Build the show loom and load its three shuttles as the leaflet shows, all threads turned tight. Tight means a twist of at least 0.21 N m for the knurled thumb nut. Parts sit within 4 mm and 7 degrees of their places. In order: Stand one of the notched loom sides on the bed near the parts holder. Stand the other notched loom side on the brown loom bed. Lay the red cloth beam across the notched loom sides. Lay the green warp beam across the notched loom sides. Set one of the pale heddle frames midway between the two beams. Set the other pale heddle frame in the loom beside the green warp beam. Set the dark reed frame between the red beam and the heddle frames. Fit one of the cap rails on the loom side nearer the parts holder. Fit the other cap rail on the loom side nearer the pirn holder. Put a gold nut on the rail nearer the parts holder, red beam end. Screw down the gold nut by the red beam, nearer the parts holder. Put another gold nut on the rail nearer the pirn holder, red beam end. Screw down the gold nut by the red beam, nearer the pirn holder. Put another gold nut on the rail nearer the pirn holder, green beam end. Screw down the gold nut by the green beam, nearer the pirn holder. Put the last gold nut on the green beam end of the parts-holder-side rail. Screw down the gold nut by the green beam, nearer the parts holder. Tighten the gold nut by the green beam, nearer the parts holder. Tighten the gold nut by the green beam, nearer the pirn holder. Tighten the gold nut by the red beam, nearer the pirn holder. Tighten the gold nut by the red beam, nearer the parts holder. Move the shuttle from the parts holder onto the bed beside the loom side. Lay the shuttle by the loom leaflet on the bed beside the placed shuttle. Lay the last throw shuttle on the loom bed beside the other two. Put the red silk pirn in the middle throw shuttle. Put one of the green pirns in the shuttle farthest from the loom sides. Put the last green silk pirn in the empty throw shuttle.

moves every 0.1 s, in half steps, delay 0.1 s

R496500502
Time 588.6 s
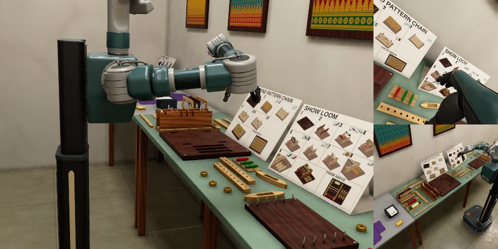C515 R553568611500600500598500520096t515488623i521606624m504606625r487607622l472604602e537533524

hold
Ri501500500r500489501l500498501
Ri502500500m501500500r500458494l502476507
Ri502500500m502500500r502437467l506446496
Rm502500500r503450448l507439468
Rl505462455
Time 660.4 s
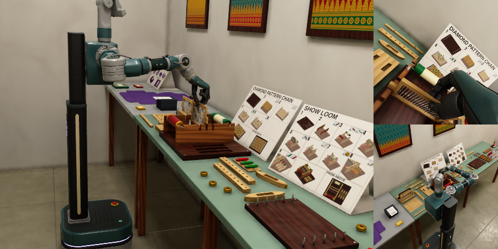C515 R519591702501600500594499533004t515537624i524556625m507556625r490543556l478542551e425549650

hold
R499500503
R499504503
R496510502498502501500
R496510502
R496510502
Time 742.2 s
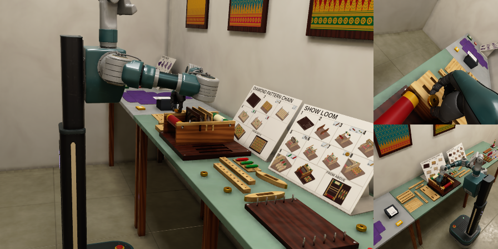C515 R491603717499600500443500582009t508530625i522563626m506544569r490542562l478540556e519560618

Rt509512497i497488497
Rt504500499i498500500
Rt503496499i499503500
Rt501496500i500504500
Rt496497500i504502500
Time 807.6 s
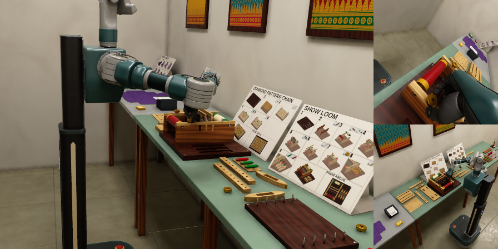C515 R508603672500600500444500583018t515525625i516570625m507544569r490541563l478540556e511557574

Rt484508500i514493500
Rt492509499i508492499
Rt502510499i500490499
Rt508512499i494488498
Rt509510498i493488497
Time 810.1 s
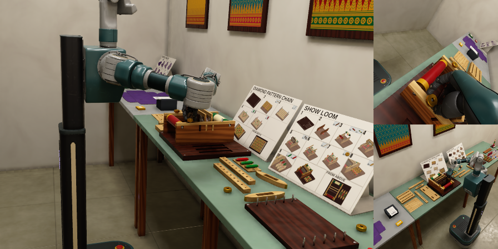C515 R508603672500600500444500583001t502536624i530560625m507544569r490541563l478540556e511557574

R498500501t509505499
Rt510505499i495493497
Rt510506498i493493496
Rt511507497i493493496
Rt512508497i493492497
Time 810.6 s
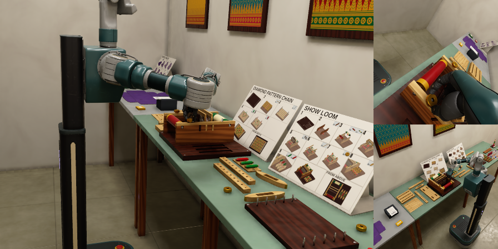C515 R508603672500600500444500583006t506532624i525563625m507544569r490541563l478540556e511557574

Rt512509497i494491497
Ri495490497
Rt509512496
Rt504500499i497502500
Rt503497499i498505500
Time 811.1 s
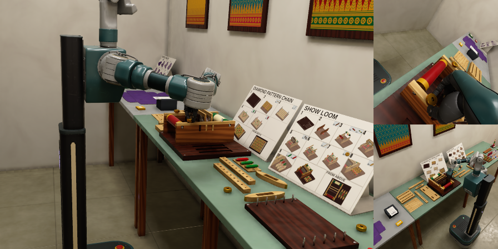C515 R508603672500600500444500583011t515528624i516565625m507544569r490541563l478540556e511557574

Rt502496500i499505500
Rt497498500i504503500
Rt489501500i511500500
Rt483505500i515495500
Rt485508500i513493500
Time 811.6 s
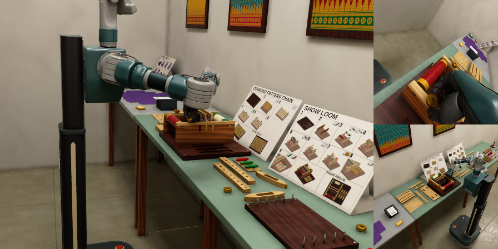C515 R508603672500600500444500583017t510526624i522569625m507544569r490541563l478540556e511557574

Rt494509500i506492500
Rt503511500i498490499
Rt509512499i494488497
Rt510507499i494491497
hold
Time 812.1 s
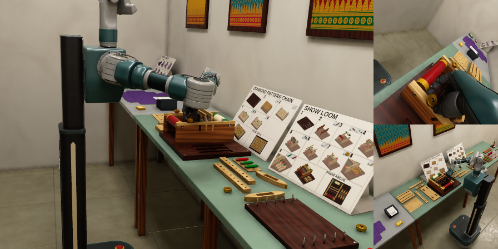C515 R508603672500600500444500583002t502536624i530560625m507544569r490541563l478540556e511557574

Rt510506499i494492497
Rt510506499i493492497
Rt511506498i493492497
Rt512508497i493492496
Rt512509497i494491497
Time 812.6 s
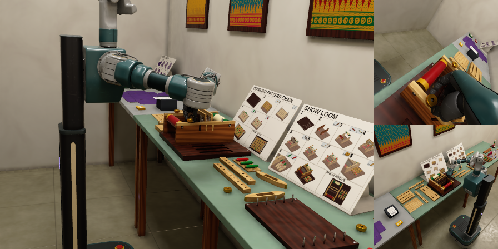C515 R508603672500600500444500583007t506532625i524563626m507544569r490541563l478540556e511557574

Rt511510497i494491497
Rt510511497
Rt505499500i497501500
Rt504497500i499503500
Rt503496500i499505500
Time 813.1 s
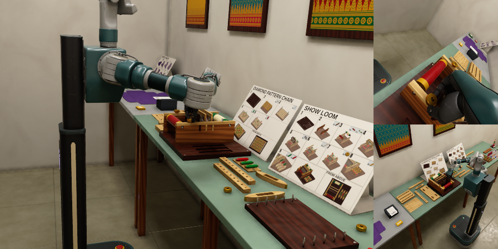C515 R508603672500600500444500583012t515528625i515566625m507544569r490541563l478540556e511557574

Rt499497500i501504500
Rt492499500i508501500
Rt485503500i514497500
Rt484507500i515493500
Rt490509499i509492499
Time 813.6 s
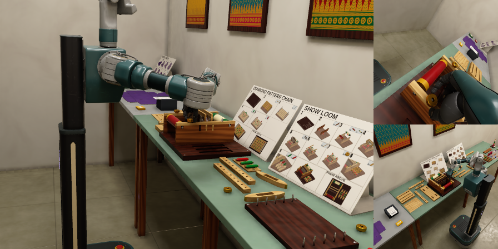C515 R508603672500600500444500583015t506526625i526568626m507544569r490541563l478540556e511557574

Rt500510499i501491499
Rt507511499i495489498
Rt509511499i493488497
R498500501t509506499i494491497
Ri494492497
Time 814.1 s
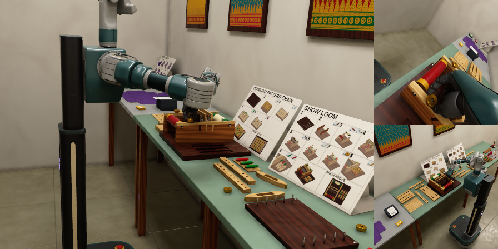C515 R508603672500600500444500583002t502536624i529561625m507544569r490541563l478540556e511557574

Rt510505499i494492497
Rt511506498i494492496
Rt511507497i493492496
Rt512508497i493491496
Rt512510497i494490497
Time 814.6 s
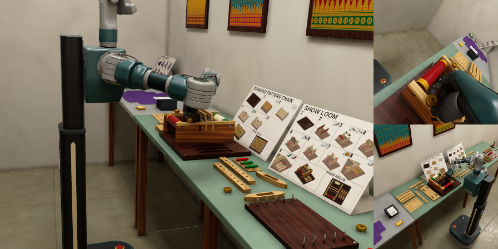C515 R508603672500600500444500583008t508531624i522564625m507544569r490541563l478540556e511557574

Rt510511497i496489497
Rt508512497
Rt503498500i498502500
Rt502495500i499505500
Rt500496500
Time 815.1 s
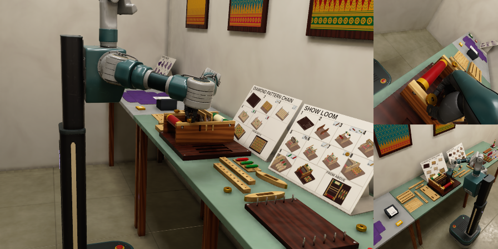C515 R508603672500600500444500583013t516528625i515567625m507544569r490541563l478540556e511557574

Rt495498500i505503500
Rt488502500i512499500
Rt484506500i515494500
Rt487508500i512492500
Rt495509499i504492499
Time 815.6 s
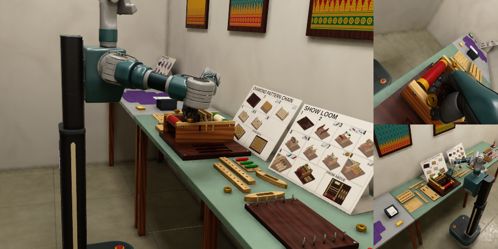C515 R508603672500600500444500583012t503528625i529566625m507544569r490541563l478540556e511557574

Rt504511499i497490498
Rt509512498i494489497
Rt509506500i494491498
Rt509505500i495492498
Rt509505499i494493497
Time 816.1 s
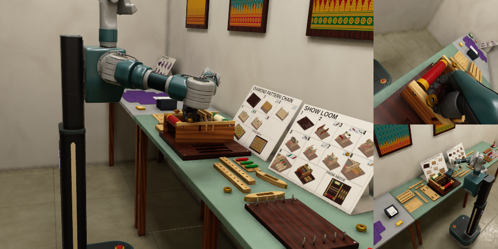C515 R508603672500600500444500583002t503536624i529560625m507544569r490541563l478540556e511557574

Rt511506498i494493497
Rt511506497i493493496
Rt512508497i493492497
Rt511509497i493491497
Rt511511497i495490497
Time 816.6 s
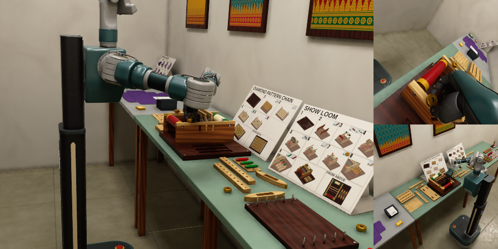C515 R508603672500600500444500583009t509530624i521564625m507544569r490541563l478540556e511557574

hold
Rt505500499i498501500
Rt503497499i498504500
Rt503496499i499505500
Rt498498500i502504500
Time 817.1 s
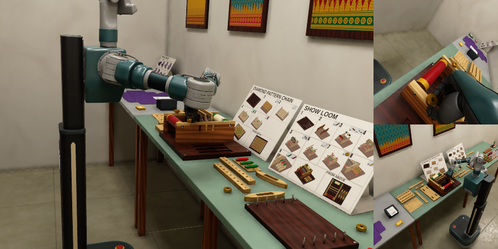C515 R508603672500600500444500583015t516526624i515567625m507544569r490541563l478540556e511557574

Rt490500500i509501500
Rt484505500i514496500
Rt484508500i514493500
Rt492509500i508492500
Rt502510500i500491499
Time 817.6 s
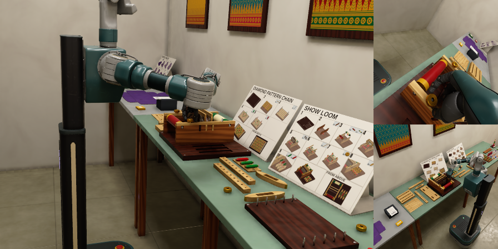C515 R508603672500600500444500583010t500530624i531565625m507544569r490541563l478540556e511557574

Rt508511499i494489497
Rt509510499i493489497
Rt510506499i495492497
Ri495492497
Rt511506499i494492497
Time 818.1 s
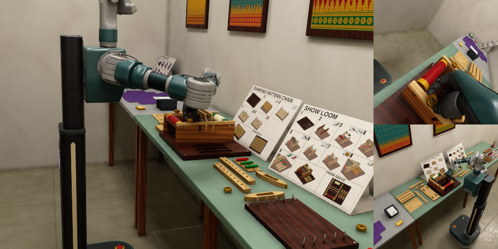C515 R508603672500600500444500583003t502535624i529561625m507544569r490541563l478540556e511557574

Rt511506498i493492497
Rt512507498i493492497
Rt512508497i493491497
Rt511510497i494491497
Rt510511497
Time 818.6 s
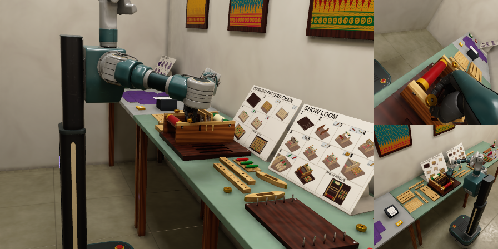C515 R508603672500600500444500583010t510530625i519564625m507544569r490541563l478540556e511557574

Rt508512496
Rt504498500i499503500
Rt503495500i499506500
Rt501496500i500505500
R496500502t494498500i506503500
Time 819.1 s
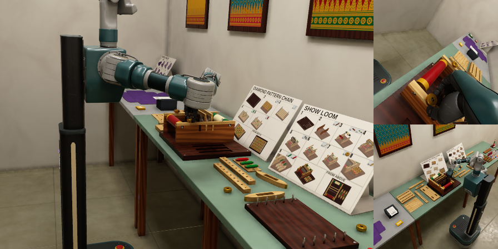C515 R508603672500600500444500583016t516526625i515569625m507544569r490541563l478540556e511557574

Rt487503500i513498500
Rt483507500i515494500
Rt489508499i511492499
Rt498509499i503491499
Rt506511499i496489498
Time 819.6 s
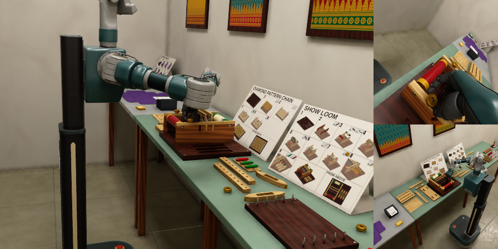C515 R508604672500600500444500583007t499532624i532563625m507544569r490541563l478540556e511557574

Rt509511499i493488497
Rt509506500i494491498
Rt509506499i494492497
Rt510506499i494492497
Rt510506498i493492496
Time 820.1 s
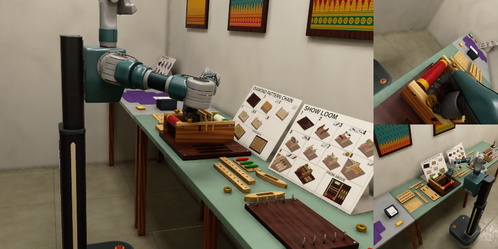C515 R508603672500600500444500583003t503535624i528561625m507544569r490541563l478540556e511557574

Rt511507498i493492497
Rt512508497i493492497
Rt512509497i494491497
Rt511510497i495491497
Rt510511496
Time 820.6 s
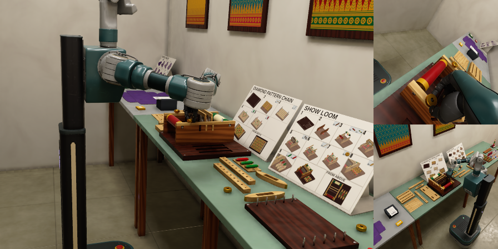C515 R508604672500600500444500583010t511530624i518564625m507544569r490541563l478540556e511557574

Rt505499500i498503500
Rt504496500i499505500
Rt503496500i499506500
Rt497497500i504503500
Rt489501500i511500500
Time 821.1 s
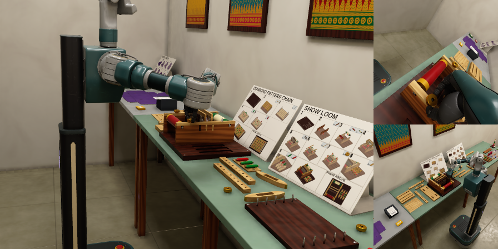C515 R508604672500600500444500583017t517526624i515570625m507544569r490541563l478540556e511557574

Rt484505500i515495500
Rt485508500i513493500
Rt494509500i506492500
Rt503510499i498490498
Rt509512498i494488497
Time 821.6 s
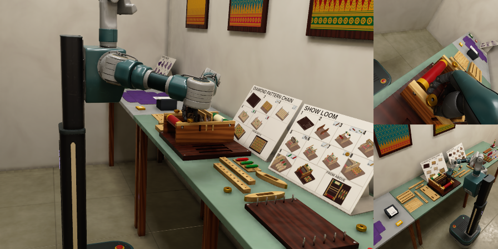C515 R508604672500600500444500583005t499533625i532562625m507544569r490541563l478540556e511557574

Rt510507499i494491497
hold
Rt509505499i494492497
Rt510506498i494492497
Rt511506498i493492497
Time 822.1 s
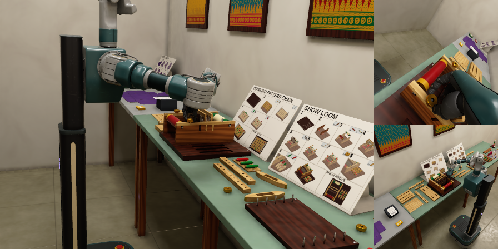C515 R508604672500600500444500583004t504534624i528562625m507544569r490541563l478540556e511557574

Rt511507498i492492497
Rt511509497i493491497
Rt510511497i494490497
Rt509512496
Rt505500500i497501500
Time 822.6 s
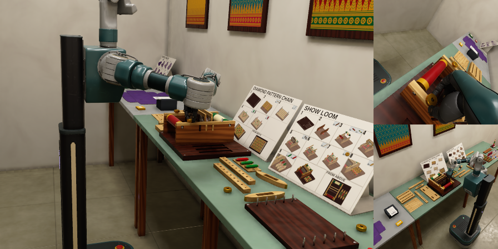C515 R508604672500600500444500583011t514529625i517565625m507544569r490541563l478540556e511557574

Rt503497499i499503500
Rt502496500i499505500
Rt499497500i502504500
Rt492499500i508502500
Rt485503500i514497500
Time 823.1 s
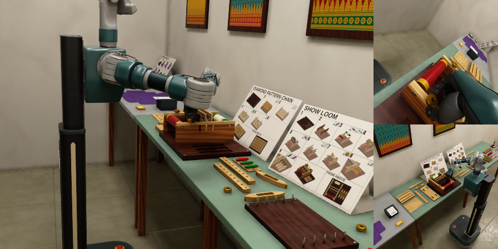C515 R508604672500600500444500583017t516525625i516570625m507544569r490541563l478540556e511557574

Rt484507500i515493500
Rt490509499i509492499
Rt499510499i500491498
Rt507511499i495489498
Rt509511499i493489498
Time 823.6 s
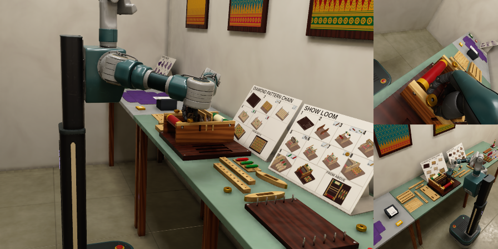C515 R508604672500600500444500583003t501535624i531561624m507544569r490541563l478540556e511557574

Rt509506500i495492498
Rt509506499i495493497
Rt510506499i494493497
Rt511506498i493493497
Rt512507498i493492497
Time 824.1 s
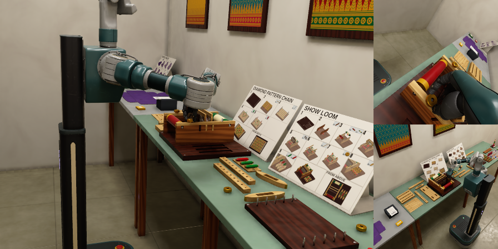C515 R508603672500600500444500583005t504534625i526562625m507544569r490541563l478540556e511557574

Rt512508497i493492497
Rt511510497i494491497
Rt511511496
Ri498490497
Rt504499500i498503500
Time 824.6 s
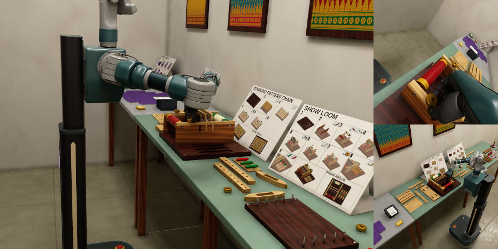C515 R508604672500600500444500583011t514529625i516565625m507544569r490541563l478540556e511557574

Rt503496500i499506500
Rt501496500
Rt495498500i505503500
Rt487502500i511499500
Rt483506500i515494500
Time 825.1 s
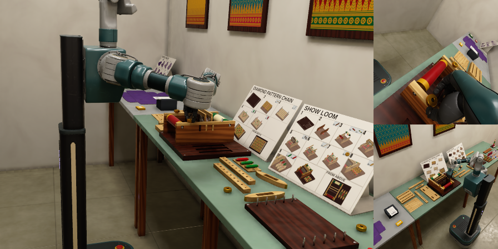C515 R508604672500600500444500583018t514525625i518570625m507544569r490541563l478540556e511557574

Rt487509500i512492500
Rt496509499i505491499
Rt505511499i497490498
Rt509512498i493489497
Rt510506500i494491498
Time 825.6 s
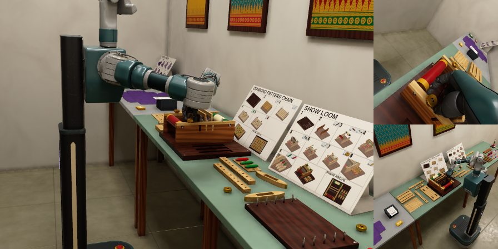C515 R508604672500600500444500583002t501536624i530561625m507544569r490541563l478540556e511557574

Rt509505499
Rt510505499i495492497
Rt510506498i493492496
Rt511507497i492493496
Rt512508497i493492496
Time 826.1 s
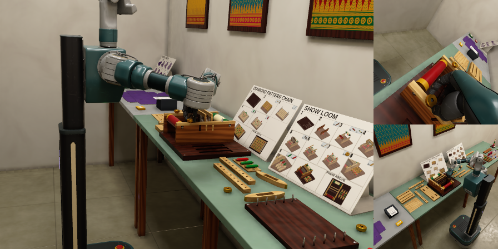C515 R508604672500600500444500583006t505533624i525562625m507544569r490541563l478540556e511557574

Rt512509497i494491497
Rt511510497i495490497
Rt510511497
Rt505499500i498501500
Rt504497500i499504500
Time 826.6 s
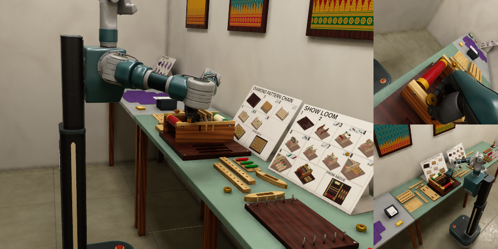C515 R508604672500600500444500583011t515529624i515565625m507544569r490541563l478540556e511557574

Rt502496500i499505500
Rt498497500i502504500
Rt490500500i509501500
Rt485504500i515496500
Rt485507500i515493500
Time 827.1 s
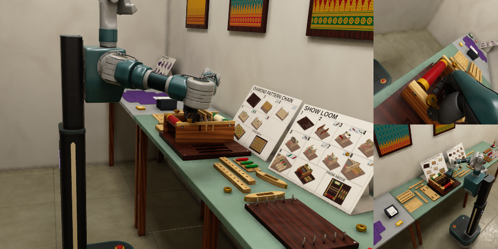C515 R508604672500600500444500583017t510525625i521570625m507544569r490541563l478540556e511557574

Rt492508500i508492500
Rt501510499i499490499
Rt508512499i494488498
Rt509511498i493489497
R498500501t509506499i494492497
